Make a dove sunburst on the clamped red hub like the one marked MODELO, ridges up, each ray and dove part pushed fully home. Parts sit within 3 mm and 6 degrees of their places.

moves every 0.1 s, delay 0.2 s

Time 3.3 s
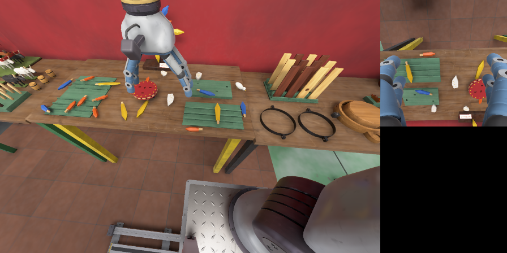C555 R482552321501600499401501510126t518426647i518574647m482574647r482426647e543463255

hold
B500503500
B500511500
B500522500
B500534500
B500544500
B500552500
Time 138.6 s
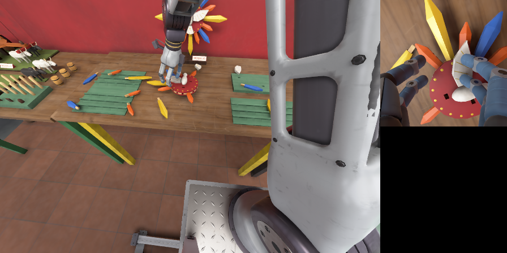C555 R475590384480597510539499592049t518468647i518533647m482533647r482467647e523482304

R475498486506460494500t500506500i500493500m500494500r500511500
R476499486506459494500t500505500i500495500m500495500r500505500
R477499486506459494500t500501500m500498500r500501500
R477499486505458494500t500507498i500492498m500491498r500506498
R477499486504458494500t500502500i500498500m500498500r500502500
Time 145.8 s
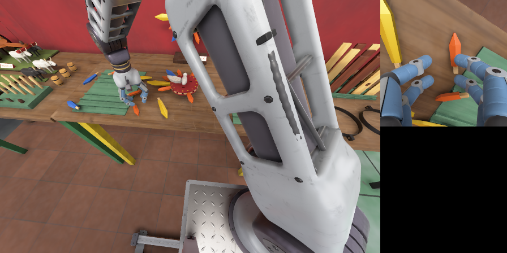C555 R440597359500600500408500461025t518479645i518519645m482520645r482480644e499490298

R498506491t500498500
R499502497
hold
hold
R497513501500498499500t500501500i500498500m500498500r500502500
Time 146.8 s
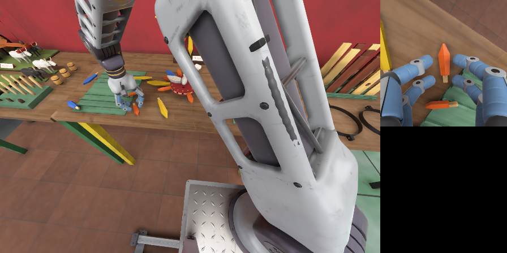C555 R437607355501600499410501456023t518479645i518518644m482518645r482481645e494494300

R500504500t500498501m500504501
hold
R500500500
hold
Rt500501500i500499500m500499500r500501500
Rt500505500i500496500m500496500r500505500
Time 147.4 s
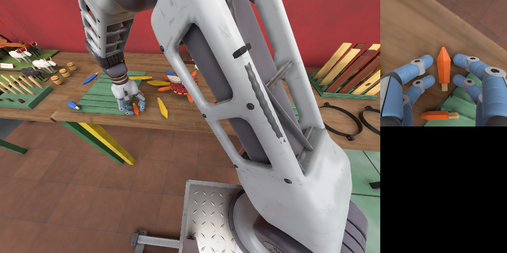C555 R437610355501600499411501455030t518477646i518523646m482523646r482477646e493495301

hold
Rt500505500i500496500m500496500r500505500
Rt500505500i500495500m500496500r500505500
Rt500505500m500496500r500505500
Rt500505500i500495500m500496500r500505500
Rt500499500i500501500m500496500r500505500
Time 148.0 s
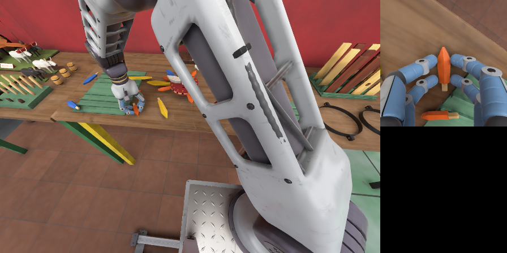C555 R437610355501600499411501455016t518485647i518517647m482516647r482485647e493495301

Rt500501500i500499500m500499500r500501500
Rt500507497i500490497m500492497r500508497
R500500500t500508497i500490496
R500496500m500492497r500508497
R501491500t500504499i500493498m500494498r500506498
R503477500500499500500t500504499i500493498m500493498r500508497
R509466502500498500500t500505498i500492497m500492497r500509496
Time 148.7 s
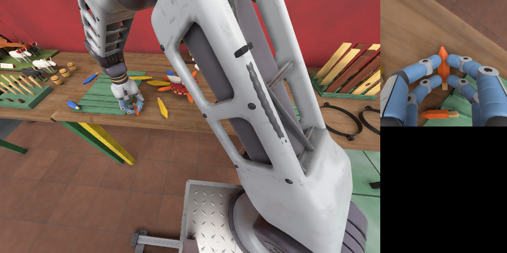C555 R437608355501600499411501455007t518489645i518512645m482512645r482489646e494494300

R526467506500495500500t500506497i500490496m500491496r500510495
R544477509500491500500t500507497i500489495m500489495r500511495
R555487511500489500500t500508497i500488495m500488495r500513495
R557493511500488500500t500509496i500486494m500487494r500514494
R558497512500487500500i500485493m500485493r500515493
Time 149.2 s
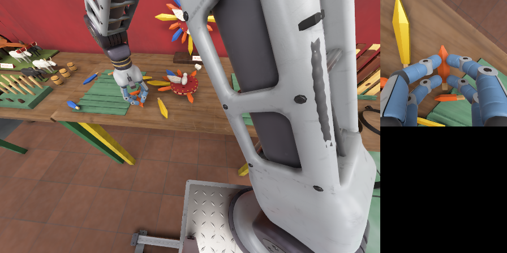C555 R454594358501600499417500445006t518490645i518512646m482512645r482489646e507484297

R558498512500487500500t500510495i500484493m500484493r500517492
R558498512501487499500t500511495i500483492m500483492r500518491
R558497511501487499500t500512494i500481491m500482491r500519490
R557497511500487500500t500513493i500480490m500480490r500520489
R557498512500487500500t500514493i500479489r500521488
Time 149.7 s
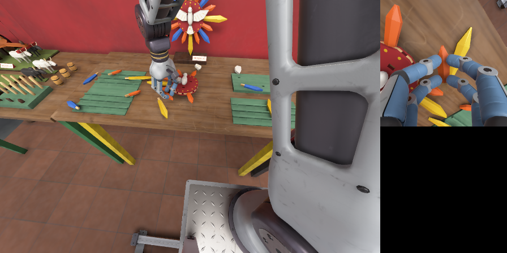C555 R485593364500600500432500427006t518490645i518512646m482512645r482489646e523477295

R558498512501487499500t500515493i500478489m500478489r500523488
R558499512501488499500t500515492i500477488m500477488r500524487
R555505512500490499500t500516492i500475487m500476487r500525486
R549513511500493499500t500517491i500474486m500475486r500526485
R529517508t500518490i500473485m500474485r500527484
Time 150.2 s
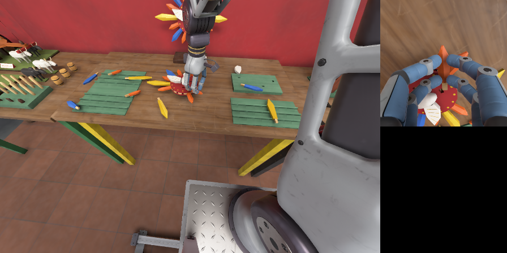C555 R515593370500600500450500413006t518490645i518512646m482512646r482489646e536475296

R509515505t500519490i500472484m500472484r500528483
R500511502i500471483m500471483r500529482
R499506501500500500500t500520489i500470483m500470483r500530482
Rt500521488i500469482m500470482r500531481
hold
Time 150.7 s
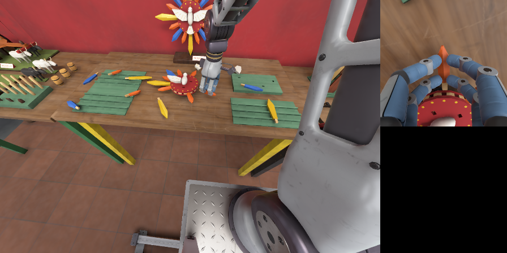C555 R523599373500600500452500412006t518490645i518512646m482512645r482489646e538477301

R500500500
hold
R499500500
R496499503499502499500
R492498505499503498500
R492499505
R495500503
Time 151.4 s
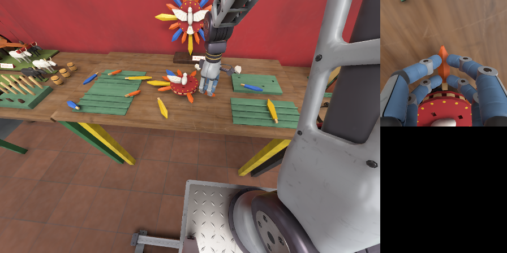C555 R521599373501600499451500413006t518490645i518512646m482512646r482489646e537478302

R496501503500501500500
R495500503
R495500502
R495500503t500522487i500467480m500468480r500533479
R494500504t500525485i500464476m500464476r500536475
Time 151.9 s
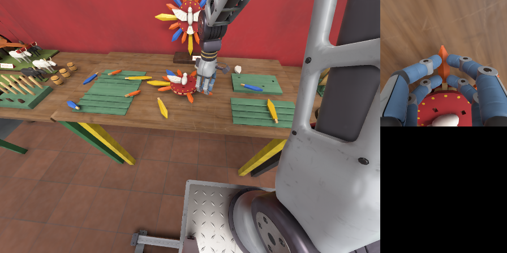C555 R519599375502600499449500414006t518490645i518512646m482512646r482489646e535479303

R494500504t500528482i500460472m500460472r500540471
R494500504t500529481i500459470m500459470r500541469
R494500504
R493500504
R493500504
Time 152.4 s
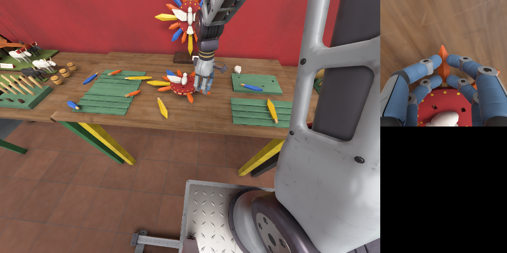C555 R516599376502600499450500414006t519490645i518512646m482512646r482489646e534480304

R494500504
R494500503
R495500503
hold
hold
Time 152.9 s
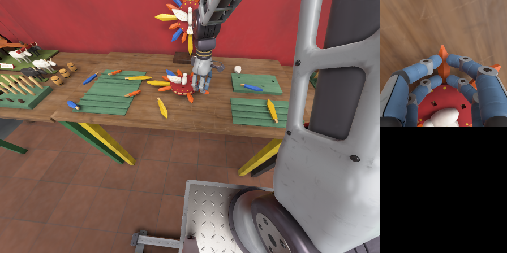C555 R515599377502600498450500414006t519490645i518512646m482512646r482489646e533480305

R498500502t500525484i500463474m500463474r500537473
R500499501t500508494i500482490m500482490r500517490
Rt500487500i500508499m500508499r500491499
Rt500480502i500518501m500519501r500480501
Rt500478503i500522502m500522502r500478502
R500499500t500489502i500515502m500521502r500485502
R500496500t500497500i500505500m500508500r500495500
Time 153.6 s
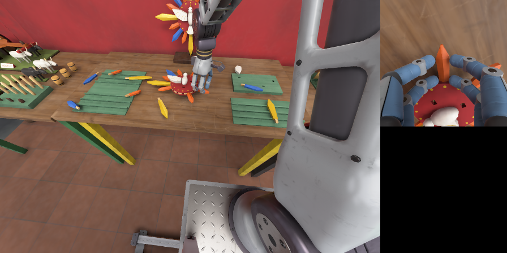C555 R515599377502600499449500414037t519472647i518525646m482525646r482474646e534480304

R498491499m500500501
R489485494500502500500m500497500
R478482488500505500500m500497500
R463486480500513500500
R452493474500521501500
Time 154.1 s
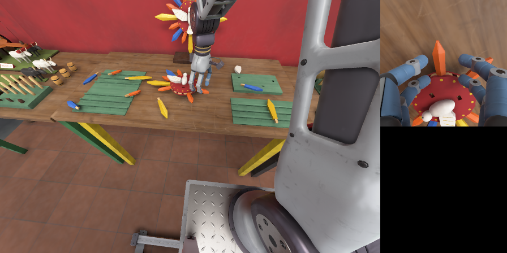C555 R510593375502600499447500416045t519469647i518530646m482531647r482469646e532478300

R447497471501525501500
R447500471501526501500
R446502470500525501500
R449503471500524501500
R459507477500517501500
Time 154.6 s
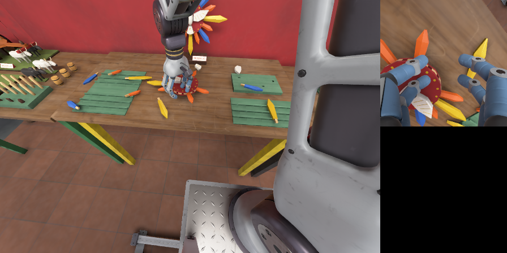C555 R480592358501600500414501449045t519469647i518530646m482531647r482469646e522476293

R471511485500508501500
R485509492500503501500
hold
hold
hold
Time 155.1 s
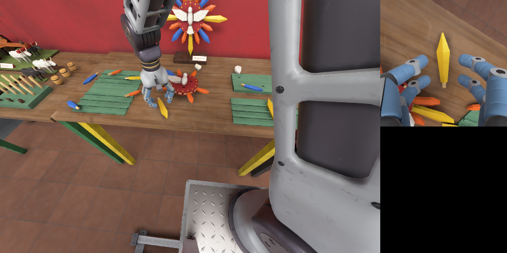C555 R469595353501600501408501460045t519469647i518530646m482531647r482469646e516478291

R499512503499500500500t500502500i500499500m500498500r500501500
R499524505498500499500i500497500m500496500r500503500
R499532504t500508498i500490498m500489498r500511498
R499530502t500501500i500499500m500499500r500501500
R500522501i500502501
